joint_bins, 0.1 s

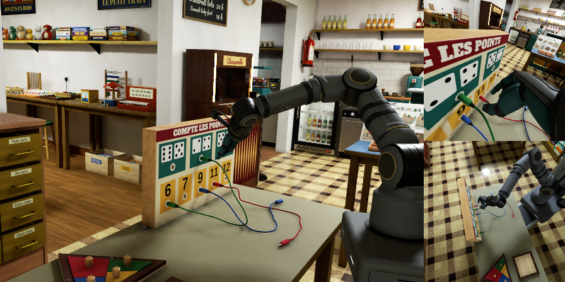R joints 69 48 75 102 82 -76 -31, 534 -220 181, 51 -12 -86, -23 -97 0, 14, tips 12 20 105, 13 58 105, 5 36 61. Torso joints 484. Base. Camera 345 946 457, 18 -96 -19, -98 -20 4

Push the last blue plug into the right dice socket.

137 128 130 131 132 132 110 47 128 128 128 128 128 128 128 128 128 128 128 128 128
